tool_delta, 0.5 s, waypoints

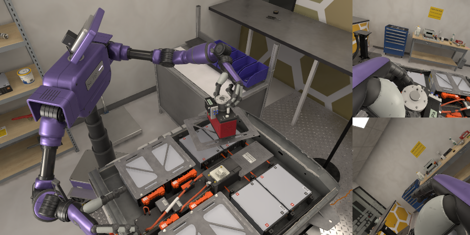R -238 998 524, 93 5 36, 36 -7 -93, 168, tips 26 -19 216, 37 182 218, 7 183 219, -22 184 213, -49 181 180. L 236 1024 1221, -45 68 -57, -79 -1 61, 56, tips 18 -45 217, 40 -126 219, 10 -127 219, -18 -75 98, -39 -73 89. Camera 1451, -3 68 73, 100 4 0

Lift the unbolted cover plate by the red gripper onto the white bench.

R502499498500500500500t500500500i500500500m500500500r500500500l500500500 L509505490501501500485t510473493i500511498m501513496r500500500l501500500
